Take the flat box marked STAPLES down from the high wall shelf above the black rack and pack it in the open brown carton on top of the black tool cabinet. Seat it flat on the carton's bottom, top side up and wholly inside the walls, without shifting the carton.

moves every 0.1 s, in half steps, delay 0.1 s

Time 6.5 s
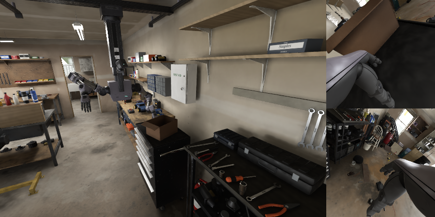C518 R319600590500600500543500410096t515488623i526605624m505606625r484606622l460602603e251529668 L465699723500600500457500590096t515512623i526395624m505394625r484394622l460398603e440626822

hold
L501496504501496496500
L506490510504488493500
L509486516507480489500
L514482522507474485500
L517478526508472483500
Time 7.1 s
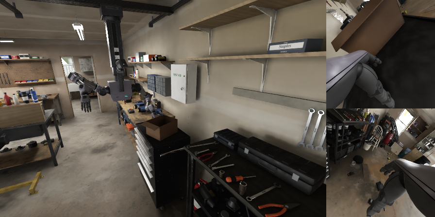C518 R319600590500600500543500410096t515488623i526605624m505606625r484606622l460602603e251529668 L467697726506600503448500585096t515512623i526395624m505394625r484394622l460398603e437627823

L518478531508470483500
L520476531508468481500
L520474531506466481500
L522472530506468481500
L522468530504468480500
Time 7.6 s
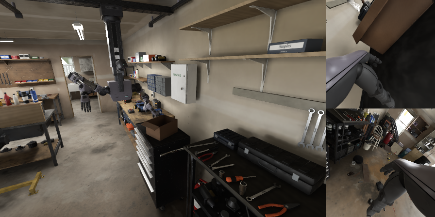C518 R319600590500600500543500410096t515488623i526605624m505606625r484606622l460602603e251529668 L473690734520597513425506566096t515512623i526395624m505394625r484394622l460398603e428631823

L521466527504468480500
L519464523503468478500
L519460515503468478500
L518456510503468478500
L521446497501468478500
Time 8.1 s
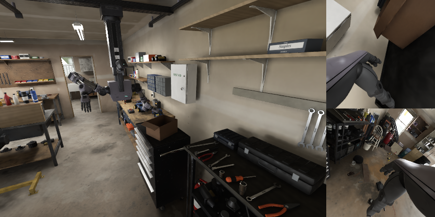C518 R319600590500600500543500410096t515488623i526605624m505606625r484606622l460602603e251529668 L478680741532592524411520542096t515512623i526395624m505394625r484394622l460398603e419638819

L522438482499470475500
L520428464497472479500
L518420449496476483500
L516416436494480488500
L512418427491486494500
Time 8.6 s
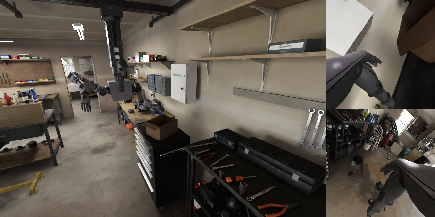C518 R319600590500600500543500410096t515488623i526605624m505606625r484606622l460602603e251529668 L484661733541586531409538517096t515512623i526395624m505394625r484394622l460398603e412656796

L509420424488492497500
L505422425488496499500
L503420425485500501500
L501418422481504502500
L501418424481508504500
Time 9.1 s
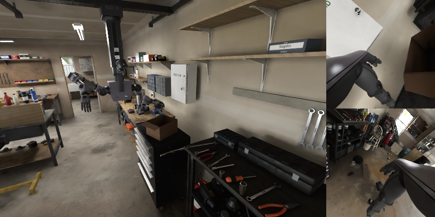C518 R319600590500600500543500410096t515488623i526605624m505606625r484606622l460602603e251529668 L485637710540589520408539508096t515512623i526395624m505394625r484394622l460398603e415665745

L500420428481510504500
L499418430479512501500
L497418430477514501500
L497420432479514501500
L497418432480514500500
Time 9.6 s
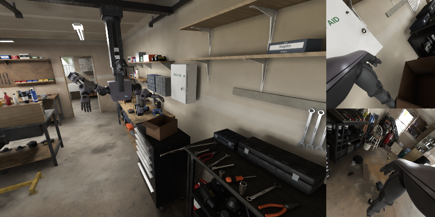C518 R319600590500600500543500410096t515488623i526605624m505606625r484606622l460602603e251529668 L485615690539592498408539510096t515512623i526395624m505394625r484394622l460398603e419653712

L497416432480514500500
L495416433482514500500
L495416433484514498500
L495418433484514498500
L495418433484512500500
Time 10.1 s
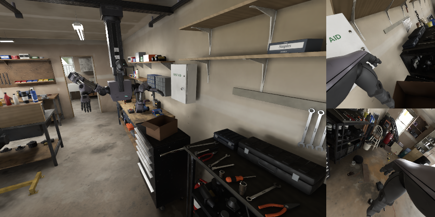C518 R319600590500600500543500410096t515488623i526605624m505606625r484606622l460602603e251529668 L484594673538590480410541515096t515512623i526395624m505394625r484394622l460398603e421638694

L493418433484512500500
L493418431485512501500
L491418432487512501500
L489416432487512503500
L487416431487512503500
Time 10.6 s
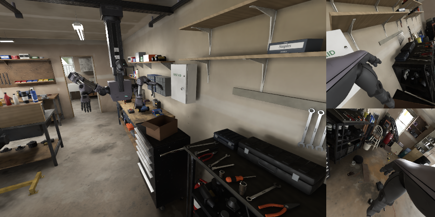C518 R319600590500600500543500410096t515488623i526605624m505606625r484606622l460602603e251529668 L481572654534587465411542520096t515512623i526395624m505394625r484394622l460398603e423619681

L486418433489510504500
L484416435489510504500
L483414437488512506500
L481414438490514506500
L478414442490514506500
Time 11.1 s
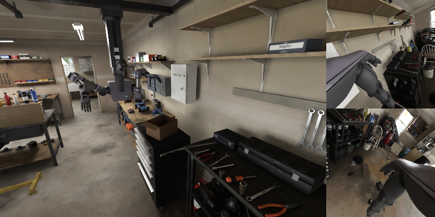C518 R319600590500600500543500410096t515488623i526605624m505606625r484606622l460602603e251529668 L476546634524585453412540526096t515512623i526395624m505394625r484394622l460398603e425593672

L476410443490514508500
L473410449490514510500
L470406452491514512500
L466408458493516513500
L463406463493516515500
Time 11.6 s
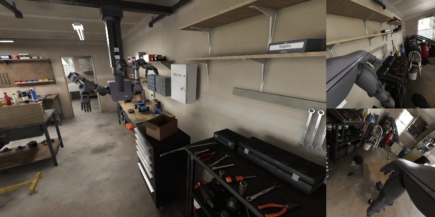C518 R319600590500600500543500410096t515488623i526605624m505606625r484606622l460602603e251529668 L469524621511583446412534534096t515512623i526395624m505394625r484394622l460398603e426572672

L460410470494516519500
L458416478495516521500
L462430487496514520500
L466442494498512516500
L478462499499508512500
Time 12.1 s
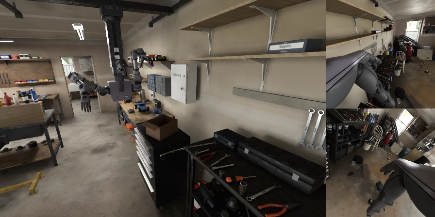C518 R319600590500600500543500410096t515488623i526605624m505606625r484606622l460602603e251529668 L456501614487581443413519546096t515512623i526395624m505394625r484394622l460398603e425542680

L492484500499504506500
hold
L500500500
hold
R500496500 L500498500
R500488500e500488500 L500488500e500490498
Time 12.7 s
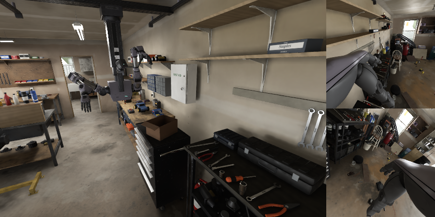C518 R319600590500600500543500410096t515488623i526605624m505606625r484606622l460602603e251529668 L455499614484581443414517548096t515512623i526395624m505394625r484394622l460398603e425539682

R500474500e498474500 L500474500e500476498
R500462500e498462500 L500462500e500464498
R500454500e503454503 L500454500e500454502
R500448500e505446505 L500446500e498444508
R500448500e505448505 L500448500e499446506
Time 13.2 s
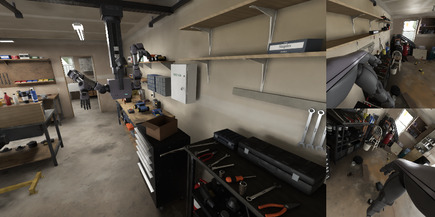C518 R319591590500600500543500410096t515488623i526605624m505606625r484606622l460602603e252517669 L455489614484581443414517548096t515512623i526395624m505394625r484394622l460398603e425528683

R500456500e502456502 L500458500e500458502
R500462500e498462498 L500462500e500464498
R500460498e500460500 L500458500e500460500
R500460500e500460500 L500458500e500460500
R500460500e500460500 L500460500e500462498
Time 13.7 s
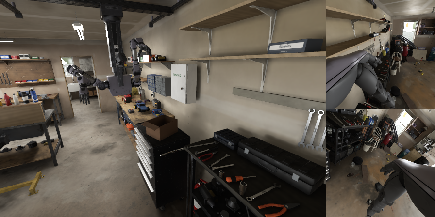C518 R319580590500600500543500410096t515488623i526605624m505606625r484606622l460602603e252508669 L455478614484581443414517548096t515512623i526395624m505394625r484394622l460398603e425518683

R500458500e500458500 L500460500e500460498
R500456500e500456500 L500456500e500456500
R500458500e500458500 L500458500e500458500
R500460500e500460500 L500460500e500460500
R500462500e498462500 L500462500e500462498
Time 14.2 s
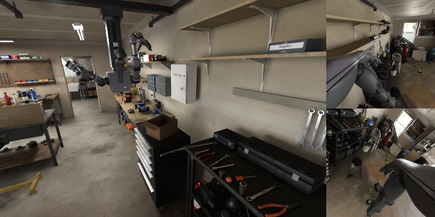C518 R319568590500600500543500410096t515488623i526605624m505606625r484606622l460602603e252497669 L455467614484581443414517548096t515512623i526395624m505394625r484394622l460398603e425507683

R500466500e497466497 L500466500e501468496
R500476500e494474492 L500474500e502478490
R500488500 L500488500
hold
hold
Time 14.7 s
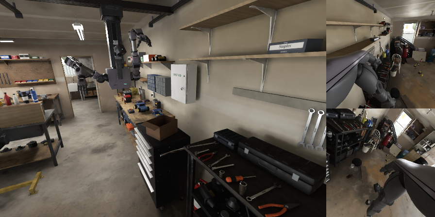C518 R319561590500600500543500410096t515488623i526605624m505606625r484606622l460602603e251489668 L455459614484580443414517547096t515512623i526395624m505394625r484394622l460398603e425500681

hold
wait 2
Lt500502500i500497499m500499500
Lt500509496i501489494m500493496r500497498l500499499
Lt500517491i502483490m500484491r499492496l499493496
Lt500521487i502479485m500478485r498484490l497487490
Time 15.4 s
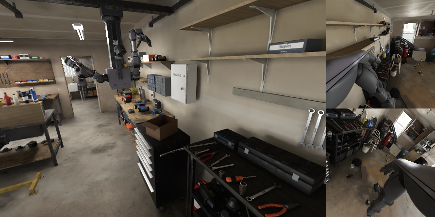C518 R319561590500600500543500410096t515488623i526605624m505606625r484606622l460602603e251489668 L455459614484581443414517548096t515521619i527386621m505386621r484390620l460398603e425500682

Lt500516489i502482484m500481484r498478483l495480482
Lt500509492l496482482
Li501495494
Lr500496496
hold
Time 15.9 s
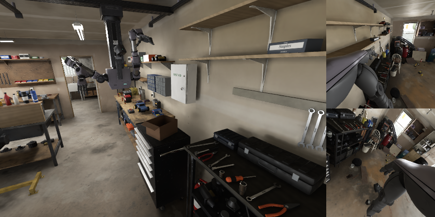C518 R319561590500600500543500410096t515488623i526605624m505606625r484606622l460602603e251489668 L455459614484581443414517548096t515537607i529368605m505367605r481368603l455376583e425500682

Lr500499499l500499499 B501500500
B504498502
B508497503
B513495505
B517494506
B520493508
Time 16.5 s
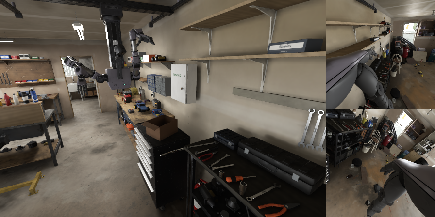C518 R321561587500600500543500410096t515488623i526605624m505606625r484606622l460602603e252489664 L456459612485581443413517547096t515537607i529368605m505367605r481367601l455375581e426500679

B523492509
B528490511
B531489512
B534488514
B537487515
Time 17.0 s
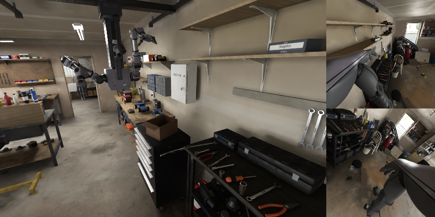C518 R328561571500600500547500412096t515488623i526605624m505606625r484606622l460602603e257489646 L462459601487581442412517544096t515537607i529368605m505367605r481367601l455375581e430500667

B541486516
B545484517
B548483518
B551483519
B554482521
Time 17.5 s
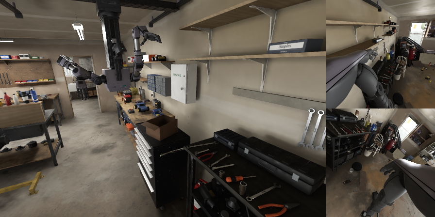C518 R341561546500600500552500415096t515488623i526605624m505606625r484606622l460602603e266489616 L474459584490581442409517538096t515537607i529368605m505367605r481367601l455375581e437500648

B555481522
B558480523
B561479524
B562479524
B565478525
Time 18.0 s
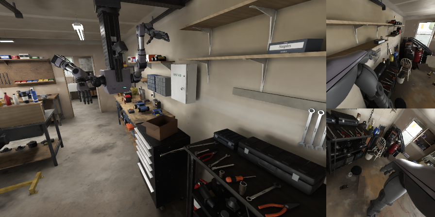C518 R362561513500600500559500419096t515488623i526605624m505606625r484606622l460602603e281489577 L491459563495580441406517530096t515537607i529368605m505367605r481367601l455375581e449500623

B568477526
B569477527
B569477527
B570476527
B571476527
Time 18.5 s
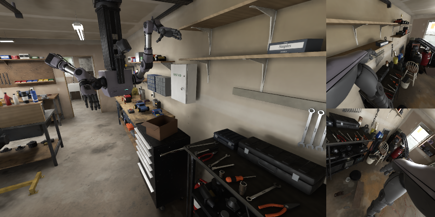C518 R393561474500600500567500426096t515488623i526605624m505606625r484606622l460602603e308489523 L516459537502581441403517520096t515537607i529368605m505367605r481367602l455375581e470500589

B571476527
B571476528
B571476528
B571476527
B573476528
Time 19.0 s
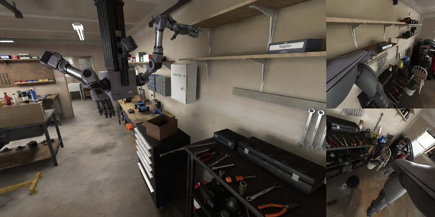C518 R423561442500600500574500433096t515488623i526605624m505606625r484606622l460602603e331489488 L539459516507581441402517511096t515537607i529368605m505367605r481367601l455375581e486500567

B573476528
B570476527
B571476527
B569477527
B566478526
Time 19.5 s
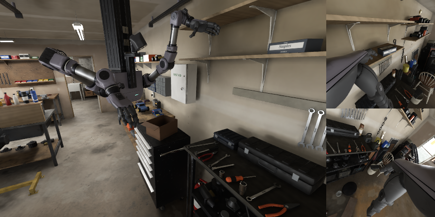C518 R460561410500600500581500441096t515488623i526605624m505606625r484606622l460602603e364489446 L568459496513580442401517500096t515537607i529368605m505367605r481367602l455375581e510500541

L500500500 B565478526
B564478525
B562479524
B560479523
B558480522
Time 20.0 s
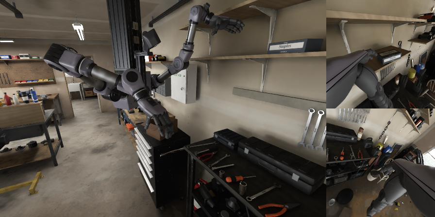C518 R500561382500600500586500450096t515488623i526605624m505606625r484606622l460602603e403489405 L598459480519581444402517490096t515537607i529368605m505367605r481367601l455375581e538500516

B557481522
B553482521
B550483520
B547483518
B544485517
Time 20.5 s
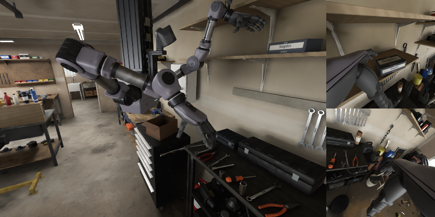C518 R529561366500600500590500456096t515488623i526605624m505606625r484606622l460602603e428489385 L620459470523581445403517483096t515537607i529368605m505367605r481367601l455375581e555500504

B541486516
B537487514
B534488513
B531489512
B527490511
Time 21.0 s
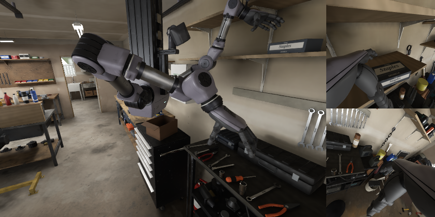C518 R555561353500600500592500462096t515488623i526605624m505606625r484606622l460602603e454489364 L640459463527581447404517477096t515537607i529368605m505367605r481367602l455375581e574500492

B523492509
B519493508
B515494506
B512496504
B508497503
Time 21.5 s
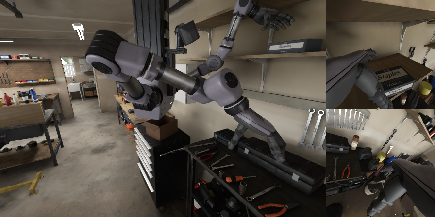C518 R567561348500600500593500464096t515488623i526605624m505606625r484606622l460602603e464489358 L648459460528581448405517474096t515537607i529368605m505367605r481367602l455375581e580500488

hold
hold
hold
hold
L516514491502500502500i500502501m500500501r500501501l500501502
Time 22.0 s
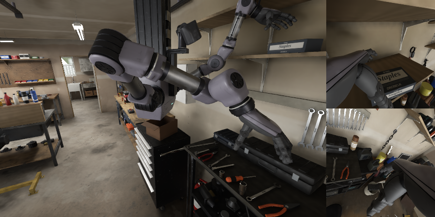C518 R569561347500600500594500465096t515488623i526605624m505606625r484606622l460602603e466489356 L650459460528581448405517474096t515537607i529368605m505367605r481367602l455375581e582500487

L533528483501502504500t500496503i499505505m500504504r500504504l501504505
L542536477501502506500t500493505i499508507m500507507r501507507l501506508
L546534478501502504500t500491508i499510508m500510508r501510509l502508509
L537532482501500504500t500496505i499506505m500505505r501505504l501503504
L526526485501500504500t500497504i499505504m500505504r501505504l501504504
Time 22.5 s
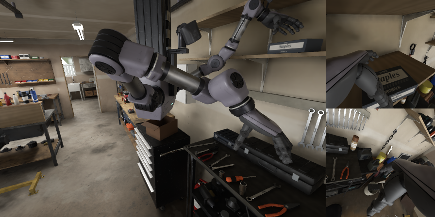C518 R569561347500600500594500465096t515488623i526605624m505606625r484606622l460602603e466489356 L658466455524582449404513475096t515531612i528376612m505374612r482374609l457381590e582500488

L512516490t500498502i500501500m500501500r500504503
Lt500493504i500503501m500503501
Lt500498501i500501501m500502502
L500500500t500498501i500501501m500501501
L502502498t500492504i500505503m500503501
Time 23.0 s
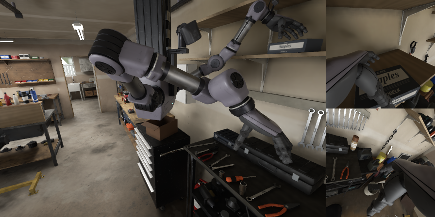C518 R569561347500600500594500465096t515488623i526605624m505606625r484606622l460602603e466489356 L661470453523583449404511476096t515524618i527381615m505379616r482380613l457385594e582500488

L505510497500500502500t500502499i500499500m500501500
L508520494499500506500t500499501i500501501m500502501
L508530490500500508500t500503498m500502503r500502502l501503502
L507536487502498511500t500491504m500500501r500502501l500501501
L505536487504498511500t500488504i500504503m500503502r500505503l501503503
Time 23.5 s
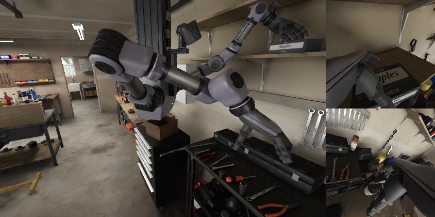C518 R569561347500600500594500465096t515488623i526605624m505606625r484606622l460602603e466489356 L663474452520584449403508475096t515521620i527383617m505382618r483381614l458386594e583501487

L504528491502498511500t500489504i499507505m500506504r501507505l501506505
L500516498500498508500t500498501i499510506m500509506r501509506l501503503
L500514500499496506500i499511505m500510505r501510505l500501500
Lt500499500i499506503m500505503r501506502
Li500503501m500505501r500505501l500501501
